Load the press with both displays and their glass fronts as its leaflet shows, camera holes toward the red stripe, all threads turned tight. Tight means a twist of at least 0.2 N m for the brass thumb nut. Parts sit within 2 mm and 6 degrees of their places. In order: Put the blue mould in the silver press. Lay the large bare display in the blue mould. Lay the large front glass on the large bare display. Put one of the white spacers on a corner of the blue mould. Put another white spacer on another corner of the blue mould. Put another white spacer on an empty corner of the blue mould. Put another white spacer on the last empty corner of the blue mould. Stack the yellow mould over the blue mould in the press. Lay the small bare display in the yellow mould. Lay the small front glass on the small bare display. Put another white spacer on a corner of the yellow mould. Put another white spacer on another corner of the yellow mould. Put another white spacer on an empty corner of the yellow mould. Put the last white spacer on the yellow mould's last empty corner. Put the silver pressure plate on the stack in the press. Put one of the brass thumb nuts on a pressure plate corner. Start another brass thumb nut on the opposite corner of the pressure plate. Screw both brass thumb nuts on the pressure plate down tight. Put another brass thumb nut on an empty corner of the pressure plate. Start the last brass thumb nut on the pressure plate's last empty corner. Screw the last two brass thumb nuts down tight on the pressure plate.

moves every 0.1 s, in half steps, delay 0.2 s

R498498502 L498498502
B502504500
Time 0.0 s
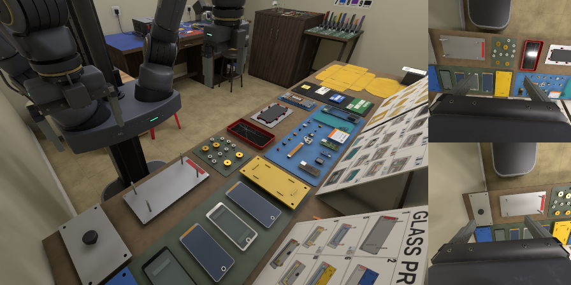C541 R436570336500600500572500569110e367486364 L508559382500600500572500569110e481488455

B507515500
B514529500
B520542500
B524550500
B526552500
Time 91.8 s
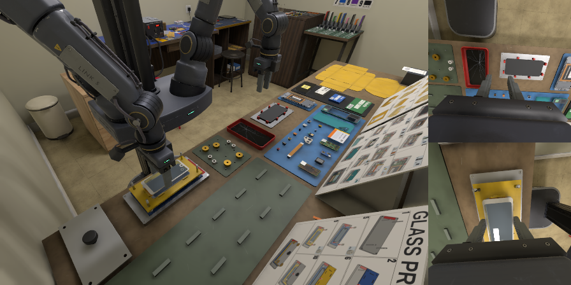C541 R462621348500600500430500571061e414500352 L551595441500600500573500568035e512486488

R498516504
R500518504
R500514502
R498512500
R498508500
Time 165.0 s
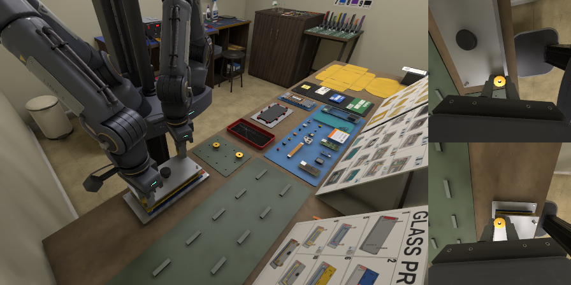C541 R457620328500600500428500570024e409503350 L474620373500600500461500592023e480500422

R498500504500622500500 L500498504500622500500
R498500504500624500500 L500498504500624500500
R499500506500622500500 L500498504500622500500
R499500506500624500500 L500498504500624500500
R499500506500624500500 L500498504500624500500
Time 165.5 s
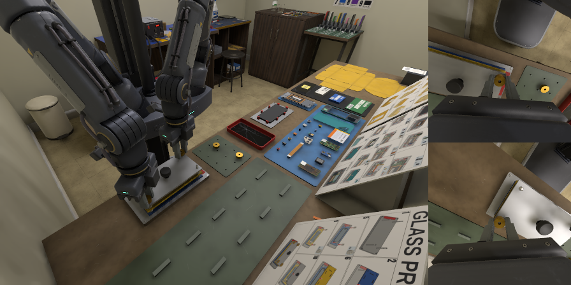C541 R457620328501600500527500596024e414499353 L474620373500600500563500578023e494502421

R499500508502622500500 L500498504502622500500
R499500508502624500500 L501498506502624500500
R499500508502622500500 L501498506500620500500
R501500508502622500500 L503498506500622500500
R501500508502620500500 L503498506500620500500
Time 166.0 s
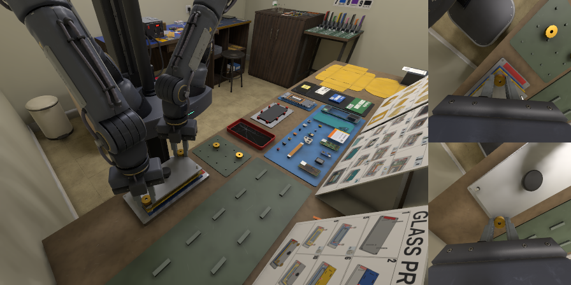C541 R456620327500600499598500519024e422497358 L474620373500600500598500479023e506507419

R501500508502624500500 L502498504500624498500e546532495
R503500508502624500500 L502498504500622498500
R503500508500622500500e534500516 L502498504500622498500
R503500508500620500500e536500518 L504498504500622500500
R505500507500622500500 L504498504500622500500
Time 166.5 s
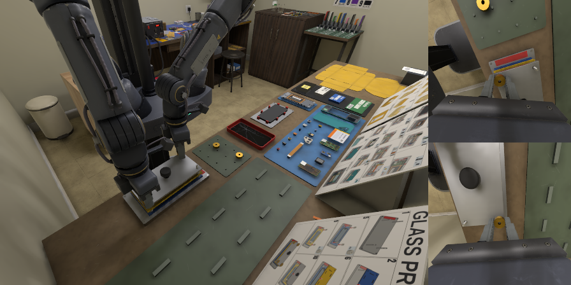C541 R456620328500600500562500421024e431495363 L473620373500600500527500404023e517514418

R505500507500624500500 L504498504500624498500
R505500506500622498500 L504498502500622498500
R505500506500620498500 L504498502500620498500
R504500504500604500500 L502498502500604498500
R504500504500582500510 L502498502500582500510e518526498
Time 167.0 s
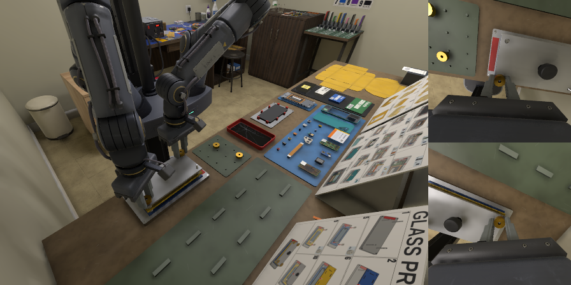C541 R456620328500600500461500408024e441496369 L474620373500600500428500431023e525521417

R504500504500546500509 L502498502500546500509
R504500504500518500500
L502498500500502498500
hold
hold
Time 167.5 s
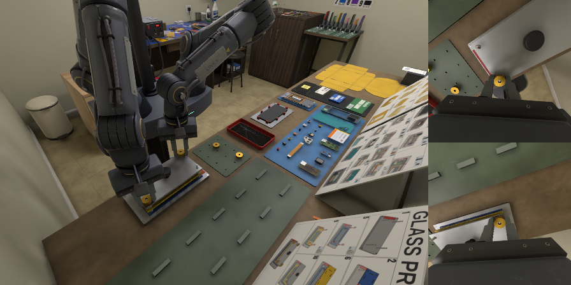C541 R456620328500600500415500447032e448497373 L474620373500600500401500484023e529526417

L498500504
R498498502
hold
hold
hold
R500498502500452500500 L498498502500452500500
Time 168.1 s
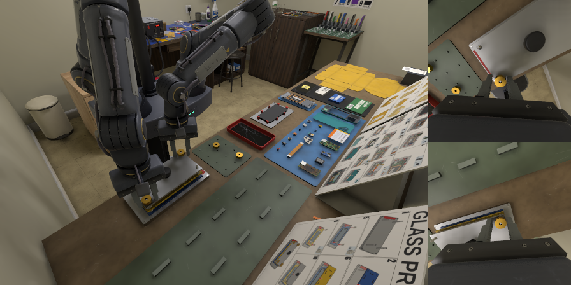C541 R457620328500600500416500446033e448497373 L474620373500600500401500484032e528526417

R500498502500404498500 L498498502498404500500
R498498502500380498500 L500498502498380500500
R498498502500376500500 L500500502500376500500e478474502
R500498502500378500500 L500500502500378500500
R500498502500378500500 L500500502500378500500
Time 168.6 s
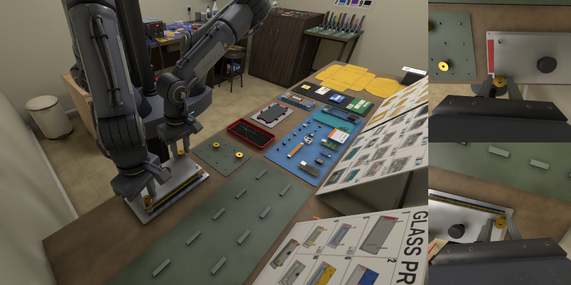C541 R456620328500600500465500406033e442496370 L474620373500600500431500427032e525521417

R500498502500378500500 L500498502500378500500
R500498502500376500500 L500498502500376500500
R500498502500380498500 L500498502500378500500
R498498502500378498500 L498498502500376500500e468476504
R498498502500378500500 L498498502498376500500
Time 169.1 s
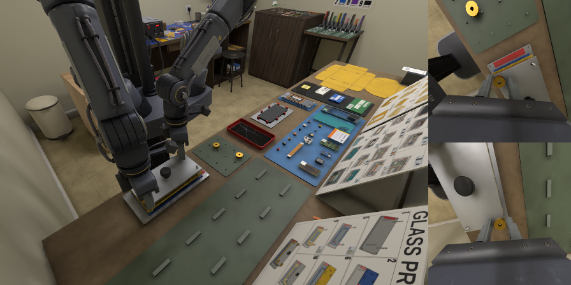C541 R457620328500600500575500434033e430496363 L474620373500600500543500409032e515513418

R500498502500378500500 L500498502498378500500
R500498502500378500500 L500498504500378500500
R500498502500376500500 L500498504500376500500
R500500502500376500500 L500500502500376500500
R500498502500378500500 L500500502500378500500
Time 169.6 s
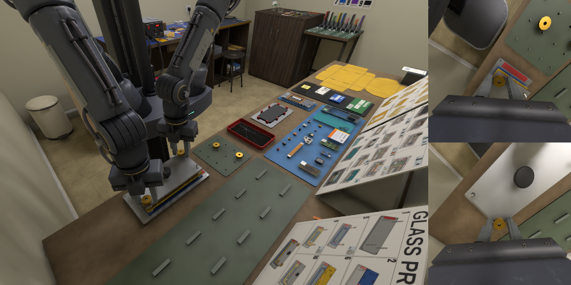C541 R456620328500600500593500536033e421497357 L474620373500600500600499497032e504506419

R500498504500378500500 L500498502498378500500
R500498504498380500500 L500498502498380500500e460486505
R498498502500378500500 L500498502500378500500
R500498502500378500500 L500500504500378502500
R500500502500378500500 L498498502498378500500
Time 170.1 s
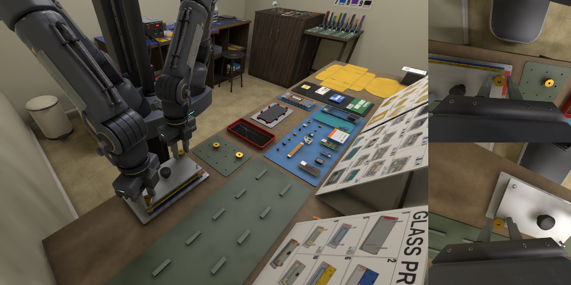C541 R456620328500600500522500598033e416499354 L474620373500600500558500581032e494502420

R500500504500378500500 L500498502500378500500
R500498502500376500500 L500498502500378500500
R500498502500380500500 L500500502500382500500
R500498502500398500500 L498498504498398500500
R500498502500422500482 L500498504500420500482
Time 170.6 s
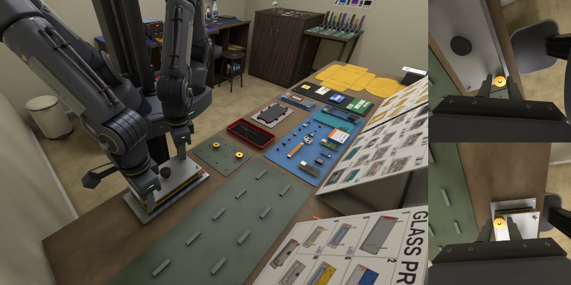C541 R456620328500600500423500564033e409503350 L474620373500600500455500589032e481501422

R500498502500454498500 L500498502500454500500
L500500502
hold
hold
hold
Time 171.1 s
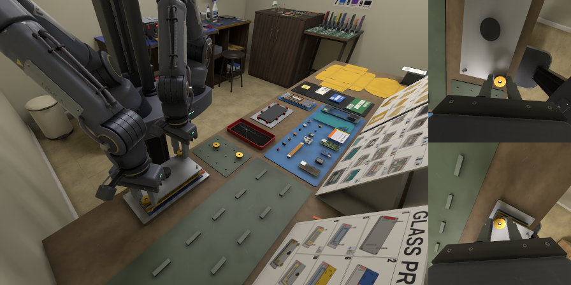C541 R456620328500600500402500522025e406505348 L474620373500600500418500558024e473500422

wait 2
R500498504498548500500 L500498502500548500500e528498497
R500498504500598500500e515490508 L500498502500598500500
R500498504500622500500 L500500502500622500500
R500498504500622500500 L500500502500620500500
R500498504500624500500 L500500502500624500500
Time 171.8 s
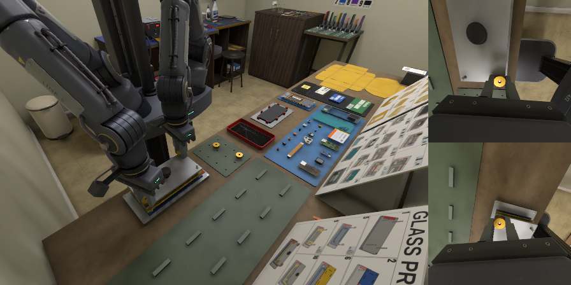C541 R456620328500600500420500561024e408503349 L474620373500600500451500587023e481500422

R500498504500622500500 L500500502500622500500
R498498504500620500500 L500500504500620500500
R499498506500624500500 L500500504500624500500
R499498506500624500500 L500500504500622500500e560518493
R499498506502626500500 L500500504500624500500
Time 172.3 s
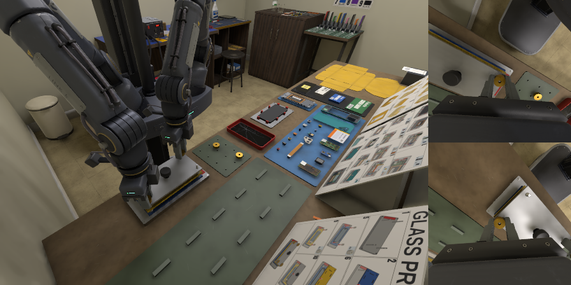C541 R457620328500600500506500600024e414500353 L474620373501600500545500589023e491502421

R499498506502624500500 L500500504500622500500
R499498506502624500500 L500500504502624500500
R501498508502624500500 L500500504502624500500
R501498508500624500500 L502500504500624500500
R501498508500622500500 L502500504500622500500
